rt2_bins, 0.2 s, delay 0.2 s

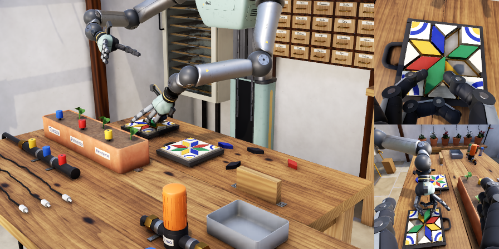R 552 -142 316, 6 95 -31, 100 -4 7, 126, tips 0 -75 145, 23 74 147, 0 74 147, -23 74 147. L 512 -1 56, 2 -63 -77, -100 -5 2, 22, tips 0 19 145, 23 -103 128, 0 -21 148, -23 22 98. Base. Camera 1635 1422 646, -64 -70 -32, -73 68 -2

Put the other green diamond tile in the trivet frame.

0 128 128 128 128 128 128 0 128 128 128 128 128 128 128 128 128 128 128 128 128 128 126 128 128 128 239 128 128 128 128 128 128 128 128 128 128 128 128 128 128 128
